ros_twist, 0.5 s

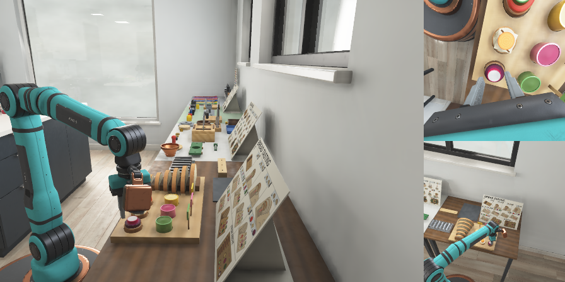R 366 -396 77, -1 0 -100, 99 15 -1, 45. Base. Camera 318 -1196 520, 34 90 -27, 94 -35 1

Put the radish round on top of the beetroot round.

twist: {linear: {x: 0.042, y: 0.079, z: 0.205}, angular: {x: 0.00, y: 0.00, z: 0.00}}
gripper: {position: 0.045}
cmd_vel: {linear: {x: 0.000, y: 0.000}, angular: {z: 0.000}}
